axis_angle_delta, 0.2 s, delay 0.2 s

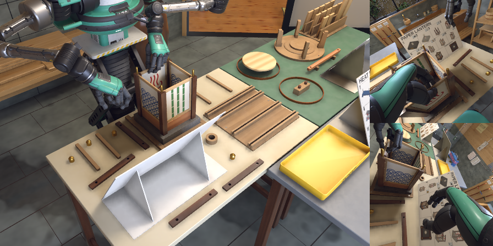R 455 -278 287, -2 0 -100, 50 87 -1, 38, tips 15 21 124, 24 73 125, 6 73 125, -10 40 66, -21 39 59. L 307 -27 243, -10 -29 -95, -97 22 4, 3, tips 18 -41 123, 22 -61 124, 5 -57 121, -10 -41 66, -22 -39 60. Base. Camera 1241 -667 980, -55 49 -67, 66 75 1

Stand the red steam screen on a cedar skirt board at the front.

right position: 2.1 -1.3 -9.3; rotation: -0.03 -0.02 -1.00 19.8; gripper: 3.8; thumb: 0.0 0.0 0.0; index: 0.0 0.0 -0.1; middle: -0.1 0.0 -0.1; ring: 0.0 0.0 0.0; little: 0.0 0.0 0.0
left position: 1.0 0.3 3.0; rotation: 0.51 -0.20 -0.84 1.4; gripper: 1.1; thumb: -0.1 0.6 0.0; index: 0.1 -0.4 0.0; middle: 0.0 -0.5 0.1; ring: 0.0 0.0 0.0; little: 0.0 0.0 0.0
base: 0.0 0.0 0.0
